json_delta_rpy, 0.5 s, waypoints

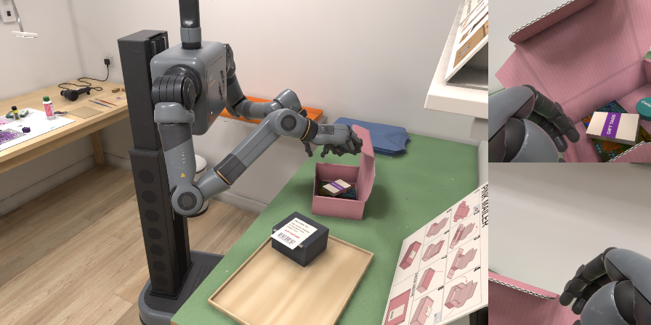R 555 -120 251, 45 37 -81, 89 -10 45, 25, tips 17 26 123, 25 67 124, 6 68 124, -13 40 67. L 473 97 122, 13 -20 -97, -99 0 -13, 27, tips 17 -25 123, 25 -68 125, 6 -68 125, -13 -40 66. Base. Camera 461 -1123 741, -18 86 -49, 98 21 1

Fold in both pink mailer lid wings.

{"right": {"position": {"x": 62.8, "y": -72.3, "z": -42.0}, "rotation": {"roll": 27.0, "pitch": 19.8, "yaw": 4.0}, "thumb": {"thumb_x": 0.0, "thumb_y": -0.8, "thumb_z": 0.5}, "index": {"index_x": 0.0, "index_y": 0.8, "index_z": 0.2}, "middle": {"middle_x": 0.0, "middle_y": -0.8, "middle_z": 0.3}, "ring": {"ring_x": -0.2, "ring_y": 0.0, "ring_z": -0.5}}, "left": {"position": {"x": 61.2, "y": 95.1, "z": 50.0}, "rotation": {"roll": -20.5, "pitch": 2.5, "yaw": 2.3}, "grip": 0.29, "thumb": {"thumb_x": 0.1, "thumb_y": 0.3, "thumb_z": 0.0}, "index": {"index_x": -0.1, "index_y": -0.1, "index_z": 0.0}, "middle": {"middle_x": 0.0, "middle_y": -0.1, "middle_z": 0.0}, "ring": {"ring_x": -0.1, "ring_y": 0.0, "ring_z": 0.2}}, "base": {"forward": 0.0, "left": 0.0, "turn_left": 0.1}}
